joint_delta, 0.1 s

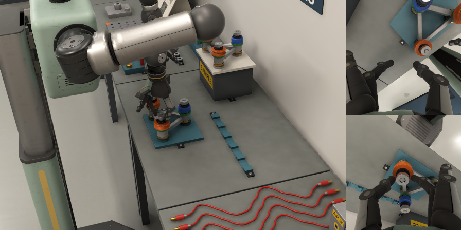R joints 103 12 -113 132 -67 -4 82, 316 -38 120, 1 0 -100, -58 81 0, 34, tips 0 -28 145, 23 86 142, 0 24 146, -23 79 145. L joints 119 36 -123 140 -63 4 -130, 355 162 170, 1 0 -100, -75 -67 0, 43, tips 0 31 145, 23 -102 129, 0 -29 146, -23 -101 131. Torso joints 803. Base. Camera 45 -1434 1067, 18 81 -56, 96 -26 -6

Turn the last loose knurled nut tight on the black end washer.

R511500489502517503222502t500500500i500508494m500501500r500515492 L499500500499500499500501t500500500i500500501m500500500r500498498 B500500500
